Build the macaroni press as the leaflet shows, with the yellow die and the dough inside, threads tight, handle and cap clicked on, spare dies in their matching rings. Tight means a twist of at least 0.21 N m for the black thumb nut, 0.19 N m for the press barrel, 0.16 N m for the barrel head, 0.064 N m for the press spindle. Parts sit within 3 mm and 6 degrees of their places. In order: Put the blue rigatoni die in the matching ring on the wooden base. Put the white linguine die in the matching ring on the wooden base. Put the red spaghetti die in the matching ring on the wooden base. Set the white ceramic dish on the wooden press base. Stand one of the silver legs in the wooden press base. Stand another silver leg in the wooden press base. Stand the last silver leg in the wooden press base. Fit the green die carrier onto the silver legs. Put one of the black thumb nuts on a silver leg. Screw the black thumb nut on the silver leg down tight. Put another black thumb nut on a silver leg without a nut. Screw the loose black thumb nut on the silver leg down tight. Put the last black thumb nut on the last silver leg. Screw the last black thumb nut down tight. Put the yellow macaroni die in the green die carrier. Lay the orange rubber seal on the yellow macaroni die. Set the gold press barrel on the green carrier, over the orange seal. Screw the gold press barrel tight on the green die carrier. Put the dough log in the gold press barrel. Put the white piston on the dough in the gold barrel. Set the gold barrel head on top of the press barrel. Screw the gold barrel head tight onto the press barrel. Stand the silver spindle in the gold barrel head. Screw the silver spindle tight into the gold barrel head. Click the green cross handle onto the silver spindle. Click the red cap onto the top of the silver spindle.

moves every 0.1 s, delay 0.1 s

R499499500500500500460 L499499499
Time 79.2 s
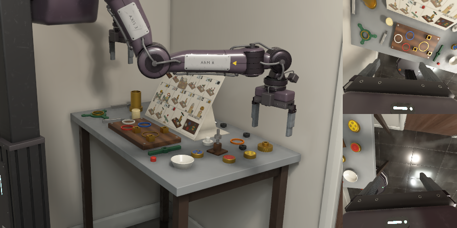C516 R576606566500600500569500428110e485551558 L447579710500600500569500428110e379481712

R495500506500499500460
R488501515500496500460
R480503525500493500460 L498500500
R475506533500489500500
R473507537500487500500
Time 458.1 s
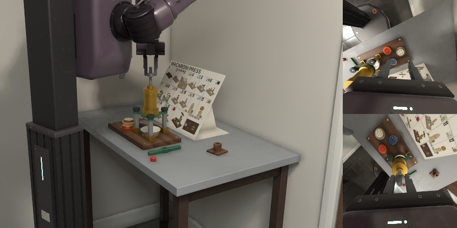C516 R480587680500600500600500501034e530495630 L447598719500600499494501600048e379503733

hold
R500500498500496500500
R500499499500479500500e497493499
R500499499500460500500
R500500498500451500500
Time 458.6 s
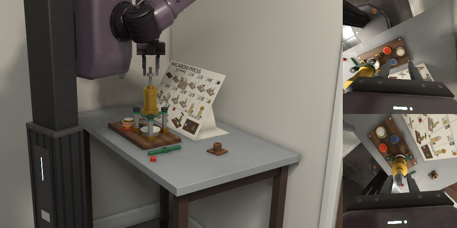C516 R480587680500600500599500514038e530493630 L447598719500600499494501600048e379503733

R500500498500449500500e494490498
R500499498500449500500
R500499499500449500500
R500499499500449500500e493489498
R500499499501450500500
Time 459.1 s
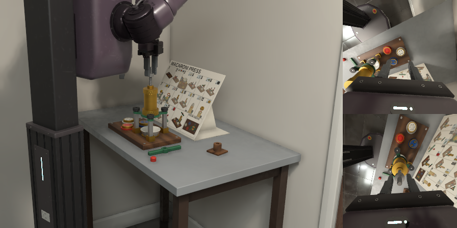C516 R480587680500600500546500589038e526488629 L447598719500600499494501600048e379503733

R500500498501450500500e492489498
R500500498500449500500
R500499498500449500500
R500499498500450500500e491490498
R500499498500449500500
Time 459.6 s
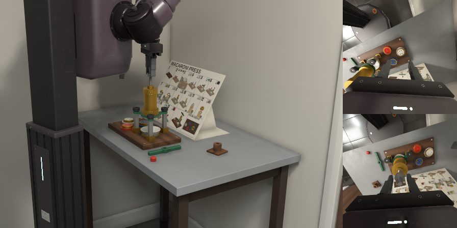C516 R480587680500600500453500588038e522482628 L447598719500600499494501600048e379503733

R500499499500449500500e489489498
R500499499501449500500
R500500499500449500500
R500500498500450500500e488490499
R500499499500450501500
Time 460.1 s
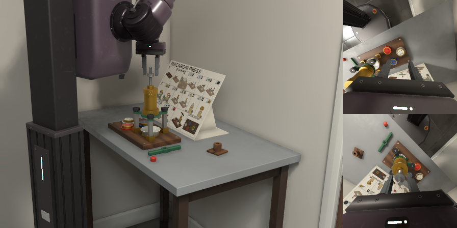C516 R480587680500600500401500512038e516476626 L447598719500600499494501600048e379503733

R500499498500450501500
R500499498500449500500e487490499
R500499498501449500500
R500500499501450500500
R500500499500450500500e484492499
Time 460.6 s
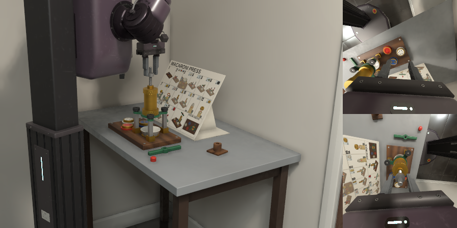C516 R480587680500600500433500425038e509470625 L447598719500600499494501600048e379503733

R500499499500449500500
R500499498500449500500e494497500
R500499498500449500500
R501500498500450500500e501501502
R500500499500453500500
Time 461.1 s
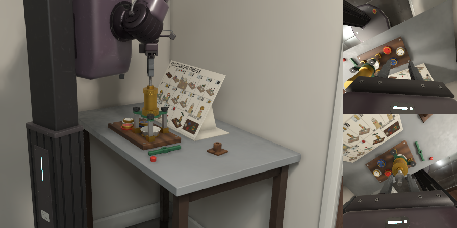C516 R480587680500600500523500403038e503467624 L447598719500600499494501600048e379503733

R500499499500471500500
R500499499500490500500
hold
R500500498500500500463
hold
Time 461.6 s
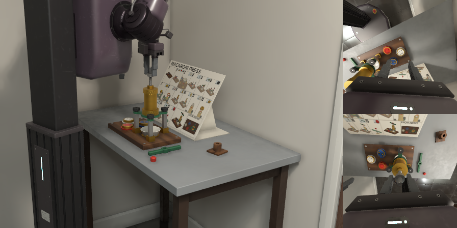C516 R480587680500600500564500423038e502467624 L447598719500600499494501600048e379503733

hold
hold
hold
hold
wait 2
R500499498500522500500
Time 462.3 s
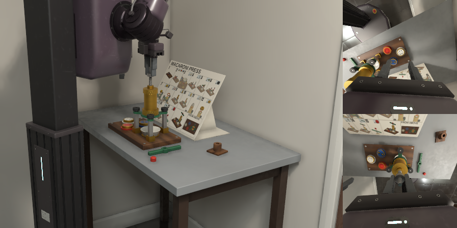C516 R480587680500600500564500423026e502467624 L447598719500600499494501600048e379503733

R500499498500543500500
R500499499500550500500
R500499499500550500500
R500499499501550500500
R500499499501551500500
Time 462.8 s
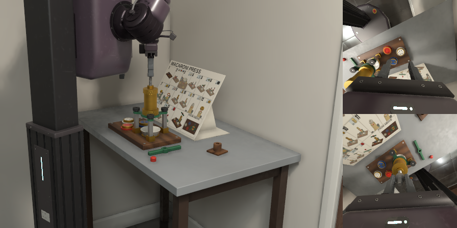C516 R480587680500600500499500400026e509471625 L447598719500600499494501600048e379503733

R500499499500551500500e512510503
R500499499500551500500
R500499499501550500500
R500499499500551500500
R500499499500551500500e510510503
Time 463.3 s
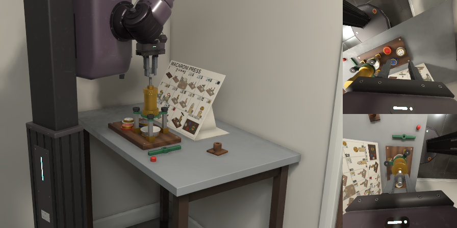C516 R480587679500600500417500444026e517476626 L447598719500600499494501600048e379503733

R500499499501550500500
R501499499500550500500
R501499499500551500500e508510503
R501499499500551500500
R501499499500551500500
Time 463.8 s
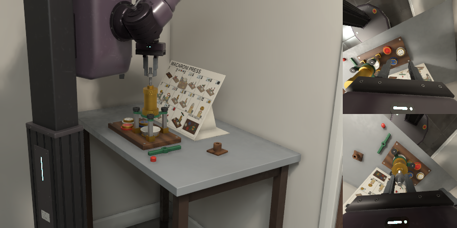C516 R479587679499600500407500536026e522482628 L447598719500600499494501600048e379503733

R501499499500550499500
R501499499500550500500e505509503
R501499499500551500500
R501499499500551499500
R501499499500551500500
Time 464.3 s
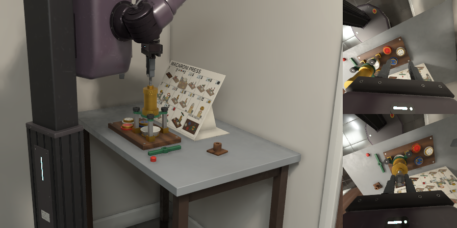C516 R479588680499600500476500597026e527488629 L447598719500600499494501600048e379503733

R501499499500551500500e505509502
R501499499500551500500
R501499499500550500500
R501499499500550500500e500502501
R501499498500551500500e497496500
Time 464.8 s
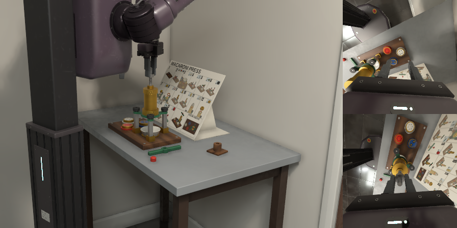C516 R479588680500600500566500575026e530494630 L447598719500600499494501600048e379503733

R501499498500551500500
R501499498500547500512
R501499498500529500500e501504501
R501499498500510500500
hold
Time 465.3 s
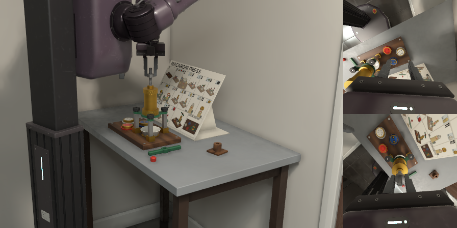C516 R480588680500600500600500502026e531496630 L447598719500600499494501600048e379503733

hold
hold
R499500499500496500500
R499499499500478500500
R499499498500459500500
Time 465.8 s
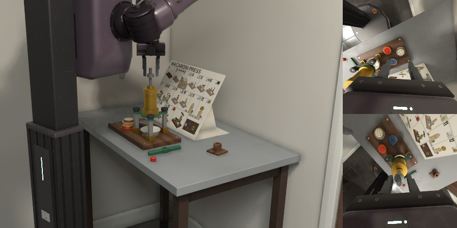C516 R480588680500600500600500503038e530495630 L447598719500600499494501600048e379503733

R500500498500451500500e494490499
R500500498500450500500
R500499498500449500500
R500499499500449500500e494489498
R500499499501449500500
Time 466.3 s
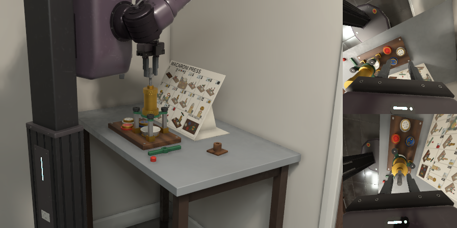C516 R480588679500600500562500579038e528491630 L447598719500600499494501600048e379503733

R500499498500450500500
R500500498500450500500e492489498
R500500499500449500500
R500499498500449500500
R500499499501450500500e492490498
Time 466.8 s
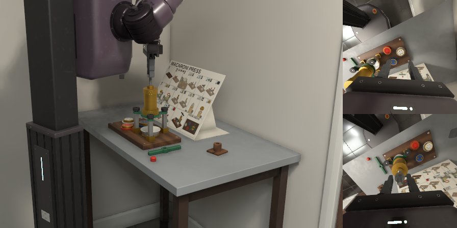C516 R480588680500600500471500596038e524484628 L447598719500600499494501600048e379503733

R500500498501450500500
R500499498500449500500
R500499499500449500500e489489498
R500499499500450500500
R500499498500450500500
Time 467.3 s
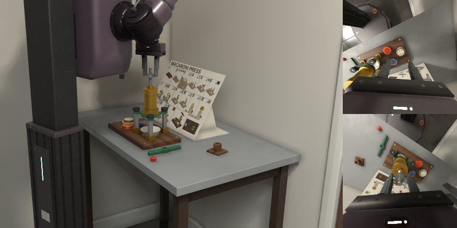C516 R480588680500600500405500531038e519478627 L447598719500600499494501600048e379503733

R500499498500449501500e489490498
R500499499500449501500
R500500499501450500500
R500500498501450500500
R500499498500449500500e485490499
